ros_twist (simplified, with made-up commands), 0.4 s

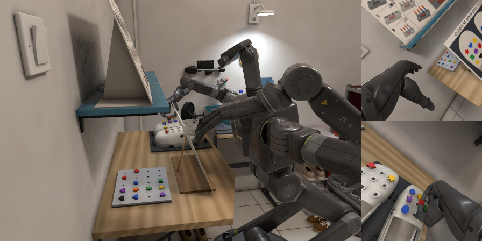R 362 -455 108, 2 0 -100, 100 -8 2, 5, tips 18 32 107, 18 59 108, 6 44 67, -10 42 59, -22 41 54. L 353 363 279, 24 -14 -96, -83 48 -28, 96, tips 15 12 123, 21 -106 124, 4 -106 125, -13 -107 122, -28 -104 102. Base. Camera 569 913 514, -19 -94 -29, -98 20 -1

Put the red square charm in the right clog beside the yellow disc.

right_twist: {linear: {x: 0.000, y: 0.000, z: -0.032}, angular: {x: 0.00, y: 0.00, z: 0.00}}
right_gripper: {position: 0.001}
right_thumb: {thumb_x: 0.000, thumb_y: 0.000, thumb_z: 0.000}
right_index: {index_x: 0.000, index_y: 0.000, index_z: 0.000}
right_middle: {middle_x: 0.000, middle_y: 0.000, middle_z: 0.000}
right_ring: {ring_x: 0.000, ring_y: 0.000, ring_z: 0.000}
right_little: {little_x: 0.000, little_y: 0.000, little_z: 0.000}
left_twist: {linear: {x: 0.000, y: 0.000, z: 0.000}, angular: {x: 0.00, y: 0.00, z: 0.00}}
left_gripper: {position: 0.096}
left_thumb: {thumb_x: 0.000, thumb_y: 0.000, thumb_z: 0.000}
left_index: {index_x: 0.000, index_y: 0.000, index_z: 0.000}
left_middle: {middle_x: 0.000, middle_y: 0.000, middle_z: 0.000}
left_ring: {ring_x: 0.000, ring_y: 0.000, ring_z: 0.000}
left_little: {little_x: 0.000, little_y: 0.000, little_z: 0.000}
cmd_vel: {linear: {x: 0.000, y: 0.000}, angular: {z: 0.000}}
